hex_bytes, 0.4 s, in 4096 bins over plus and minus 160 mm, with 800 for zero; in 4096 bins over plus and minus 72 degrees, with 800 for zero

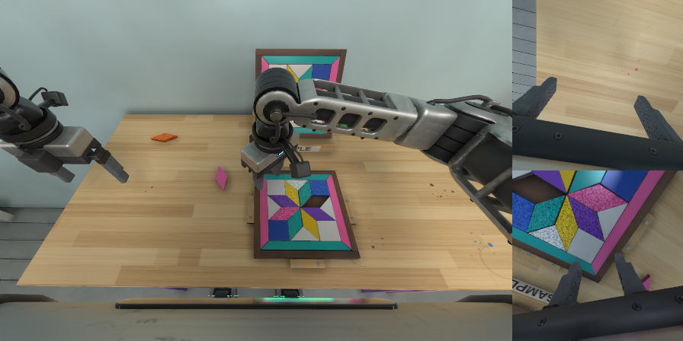R 27 366 236, 0 100 -1, -74 -1 -67, 47. L -347 333 219, 0 100 0, 100 0 -1, 110. Base. Head 0 55. Camera 1285, 0 82 57, 100 0 0

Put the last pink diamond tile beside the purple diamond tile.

3AEAC189E80780586B929800800800800800800007800800800800800
